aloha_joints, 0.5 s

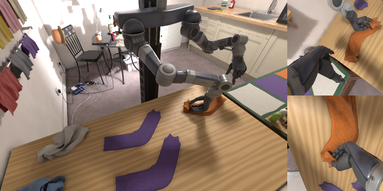R joints -13 74 -86 43 79 -102 8, 428 19 819, -56 -63 -53, 35 40 -85, 12, tips 15 34 124, 21 61 125, 4 61 125, -12 60 122, -28 63 109. L joints 86 57 -69 110 75 -83 -18, 424 320 924, 0 0 -100, -85 52 0, 70, tips 15 12 123, 15 -103 125, 6 -43 74, -10 -40 66, -22 -39 60. Torso joints 531. Base. Camera 836 -507 1449, -67 31 -67, 44 90 -3
[1.494, 0.995, -1.200, 1.923, 1.303, -1.446, -0.314, 0.73, 0.015, 0.012, 0.123, 0.015, -0.103, 0.125, 0.006, -0.043, 0.074, -0.010, -0.040, 0.066, -0.022, -0.039, 0.060, -0.225, 1.294, -1.503, 0.750, 1.385, -1.776, 0.139, 0.12, 0.015, 0.034, 0.124, 0.021, 0.061, 0.125, 0.004, 0.061, 0.125, -0.012, 0.060, 0.122, -0.028, 0.063, 0.109, 0.531, 0.000, 0.000, 0.000]

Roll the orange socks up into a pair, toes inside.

[1.494, 0.995, -1.200, 1.923, 1.303, -1.446, -0.314, 0.73, 0.015, 0.012, 0.123, 0.015, -0.106, 0.124, 0.006, -0.043, 0.074, -0.010, -0.040, 0.066, -0.021, -0.039, 0.060, -0.230, 1.298, -1.501, 0.742, 1.386, -1.778, 0.135, 0.23, 0.015, 0.028, 0.124, 0.021, 0.066, 0.125, 0.004, 0.065, 0.125, -0.012, 0.065, 0.122, -0.028, 0.068, 0.109, 0.531, 0.000, 0.000, 0.000]
